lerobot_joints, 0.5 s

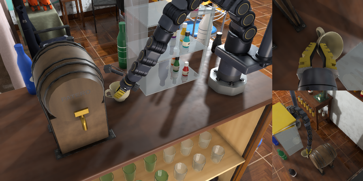R joints 9 19 -12 24 -60 7 -71, 495 -90 69, 33 -44 -84, -65 -75 13, 0. Camera 740 589 688, -33 -69 -65, -90 44 -1
{"j1.pos": 8.7, "j2.pos": 19.3, "j3.pos": -12.3, "j4.pos": 23.8, "j5.pos": -60.0, "j6.pos": 6.8, "j7.pos": -71.0, "grip.pos": 0}

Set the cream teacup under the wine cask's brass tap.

{"j1.pos": 5.6, "j2.pos": 18.0, "j3.pos": -8.9, "j4.pos": 24.3, "j5.pos": -59.8, "j6.pos": 7.4, "j7.pos": -75.9, "grip.pos": 0}
